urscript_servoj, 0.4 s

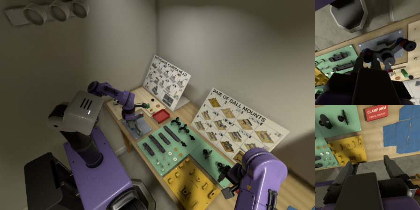R joints 169 68 41 98 56 150 142, 401 -410 228, 0 0 -100, 0 -100 0, 94. L joints 105 60 107 137 -14 -131 -81, 306 169 108, 0 0 -100, 50 86 0, 25. Torso joints 621. Base. Camera 102 -371 811, 42 57 -70, 79 -61 -2
servoj([2.9569, 1.1830, 0.7125, 1.7066, 0.9762, 2.6236, 2.4739]) # right
rq_move(0) # right
servoj([1.8392, 1.0421, 1.8610, 2.3825, -0.2491, -2.2937, -1.4112]) # left
rq_move(188) # left
set_torso([0.621])
set_base([0.000, 0.000, 0.0000])

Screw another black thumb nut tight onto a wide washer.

servoj([1.8373, 1.0408, 1.8625, 2.3820, -0.2489, -2.2950, -1.4181]) # left
rq_move(154) # left
